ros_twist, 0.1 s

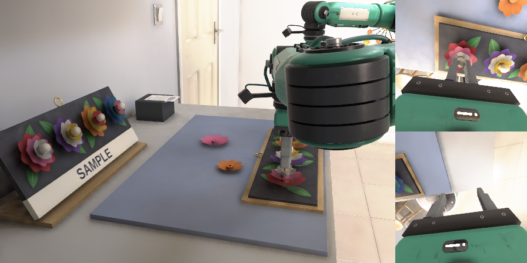R 400 -425 166, 0 0 -100, 0 -100 0, 72. L 433 159 87, -1 0 -100, 0 -100 0, 17. Base. Camera 390 943 418, 28 -90 -33, -96 -29 -2

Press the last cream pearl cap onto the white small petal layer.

right_twist: {linear: {x: 0.000, y: 0.000, z: 0.000}, angular: {x: 0.00, y: 0.00, z: 0.00}}
right_gripper: {position: 0.072}
left_twist: {linear: {x: -0.002, y: -0.002, z: -0.009}, angular: {x: 0.00, y: 0.00, z: 0.00}}
left_gripper: {position: 0.000}
cmd_vel: {linear: {x: 0.000, y: 0.000}, angular: {z: 0.00}}
